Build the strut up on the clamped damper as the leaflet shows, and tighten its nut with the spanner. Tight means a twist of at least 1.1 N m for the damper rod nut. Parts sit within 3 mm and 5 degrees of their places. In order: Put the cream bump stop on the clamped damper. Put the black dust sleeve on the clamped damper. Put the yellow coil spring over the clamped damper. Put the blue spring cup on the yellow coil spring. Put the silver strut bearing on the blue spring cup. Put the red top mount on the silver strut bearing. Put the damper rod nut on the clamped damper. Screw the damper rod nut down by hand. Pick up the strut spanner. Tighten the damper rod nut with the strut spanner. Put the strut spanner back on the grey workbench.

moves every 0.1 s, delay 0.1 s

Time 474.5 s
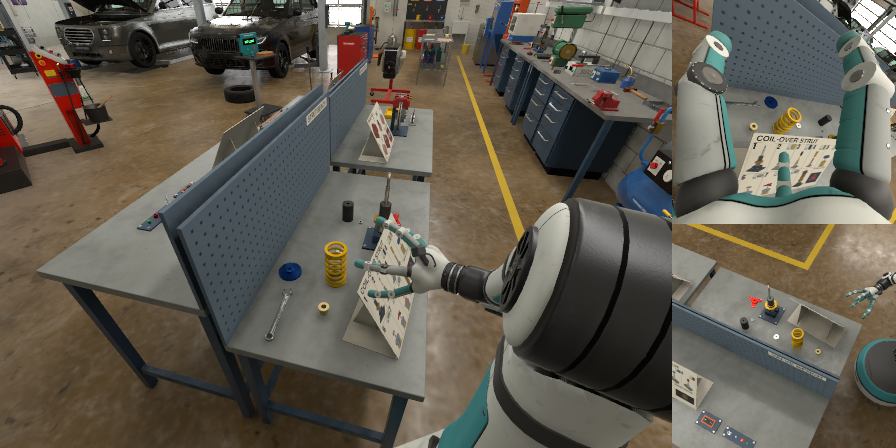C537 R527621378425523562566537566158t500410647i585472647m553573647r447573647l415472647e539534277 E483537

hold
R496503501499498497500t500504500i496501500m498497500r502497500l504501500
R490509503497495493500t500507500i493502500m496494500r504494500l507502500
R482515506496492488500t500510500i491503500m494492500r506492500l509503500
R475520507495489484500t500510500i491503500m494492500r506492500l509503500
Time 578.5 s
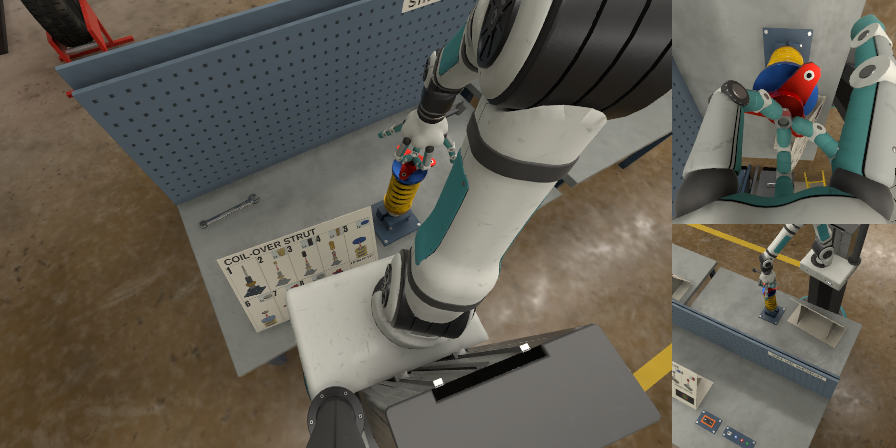C564 R549656376499600503460502408017t500483633i596468641m510513632r491513632l400468640e537527297 E481564

R500501499500524500500
R500501499499540500500
R501500499500547500500t500503498i499501501m498498498
R501500499500548500500t500504498i497501502l498499499
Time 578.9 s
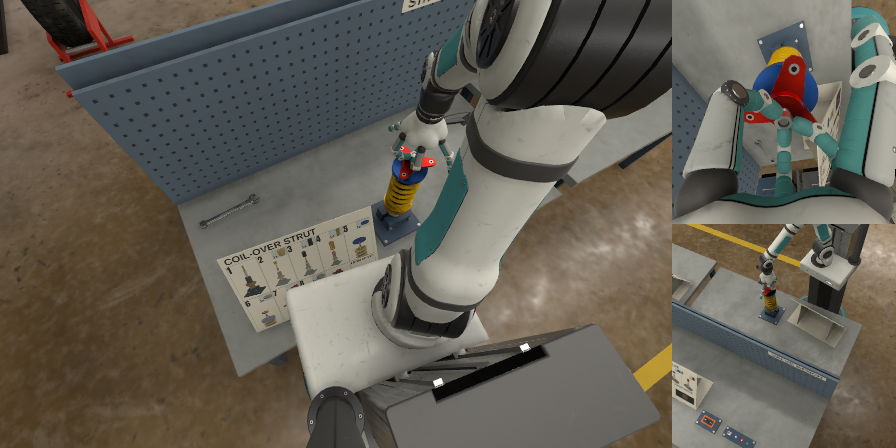C564 R549657376500600503424502435016t500483632i596468641m510513632r491513632l400468640e537528298 E481564

R500500499500548501500i496502503m498497498l499500499
R500500500500548501500i495502503
R500500500500549500500l502500501
R500500499500549500500i497501501l505501503
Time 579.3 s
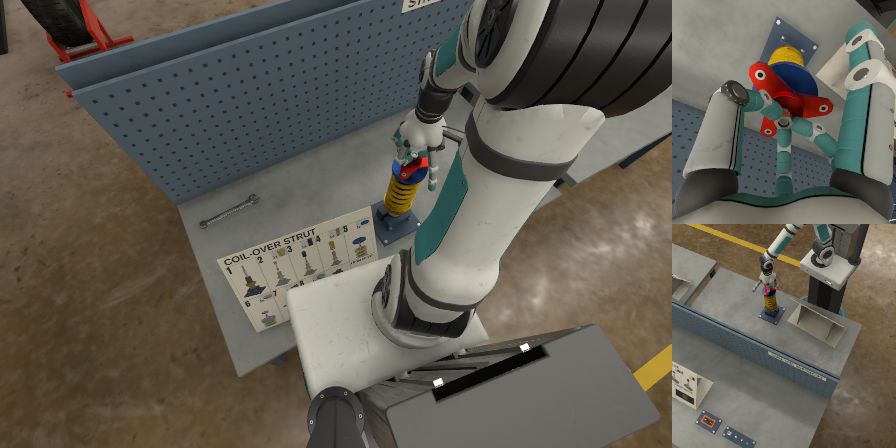C564 R549657376502600502401502512016t500484632i591470644m510513632r491513632l399468639e536528298 E481564

R500500499500550500500
R501500500499550500500
R501500500500550501500i499500500l503501502
R501500500500551501500
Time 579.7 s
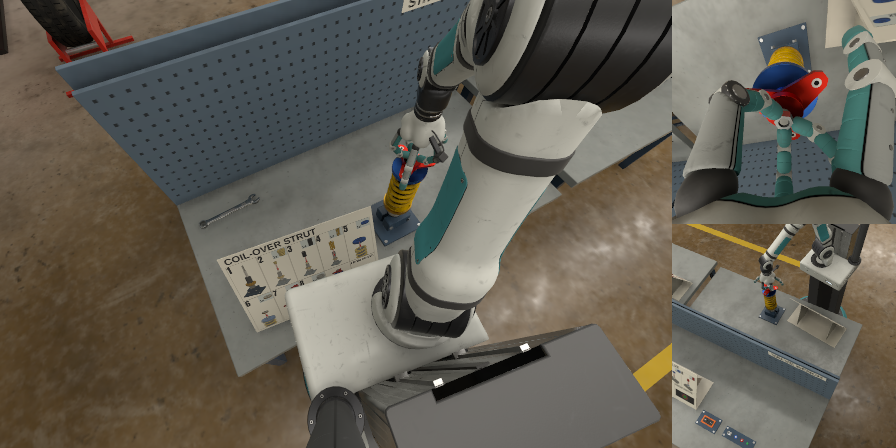C564 R549657376503600500430502571016t500484632i590471645m510513632r491513632l404468642e537528299 E481564

R500500499500552500500
R500500500500552500500
R501500500500552500500
R501500499500553500500
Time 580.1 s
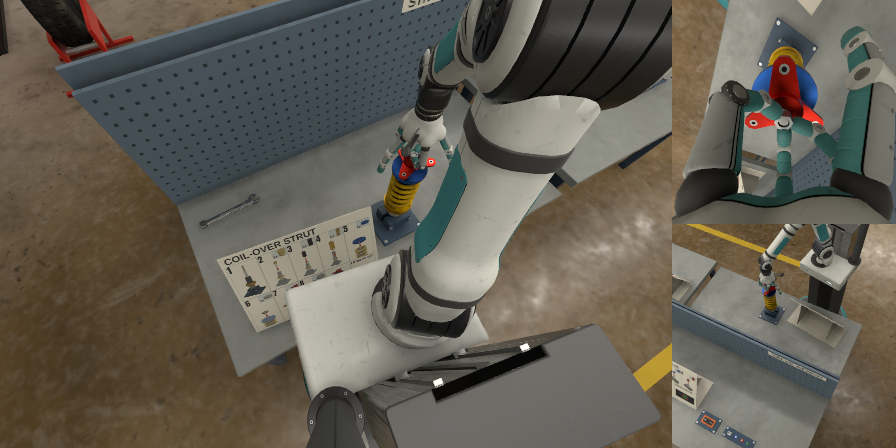C564 R549657376502600498502502600016t500484632i589471645m510513632r491513632l406469643e537528300 E481564

R501500499500553500500
R501500500500552501500
R501500500500552501500
R501500499500553500500
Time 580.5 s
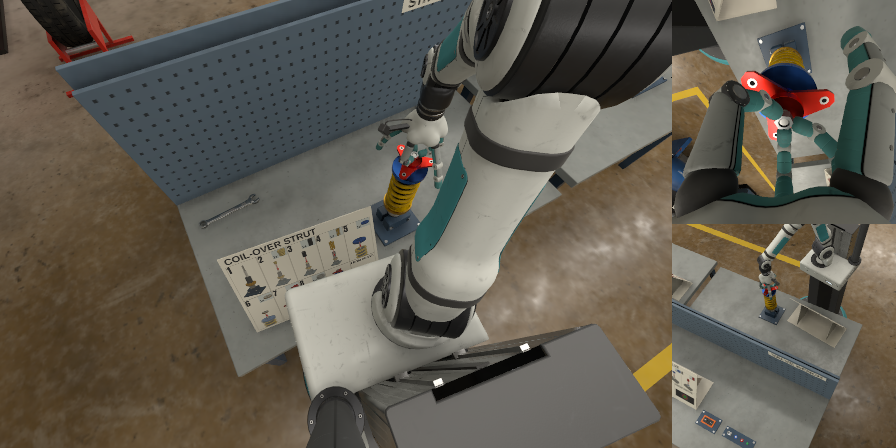C564 R550657376499600497573502568016t500484632i589471645m510513632r491513632l406469643e537528301 E481564

R501500499500553500500
R501500499500553500500
R501500499500552500500
R501500499500552500500
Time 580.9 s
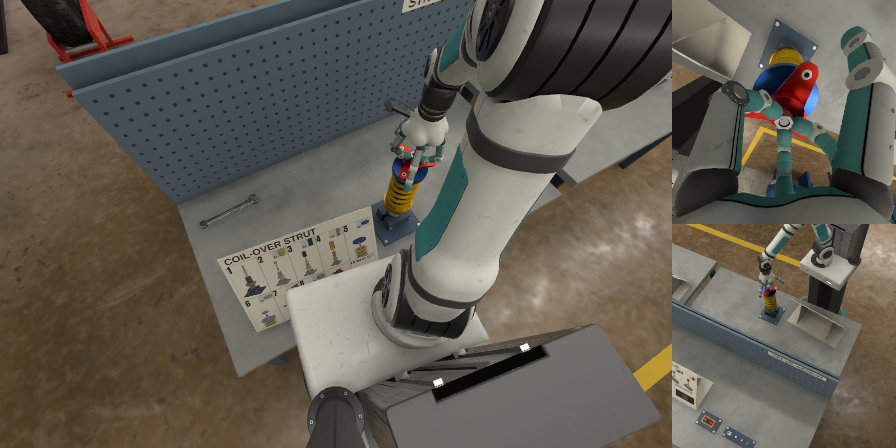C564 R550657376498600498600502494016t500484632i589471645m510513632r491513632l406469643e538528300 E481564

R501500499500553501500
R501500499500552501500
R501500499500550500500
R501500499500550500500
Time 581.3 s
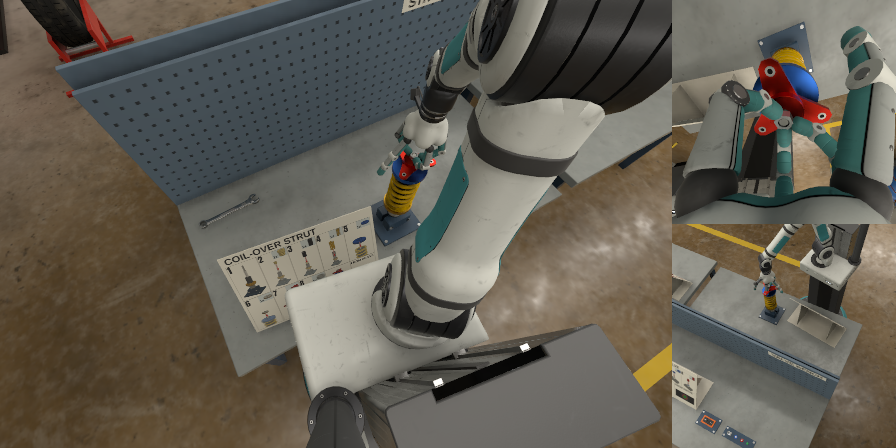C564 R549657376497600501558503418016t500484632i589471645m510513632r491513632l406469643e538528299 E481564

R501500499500550500500
R501500499500541500500
R500500499500521500500
hold
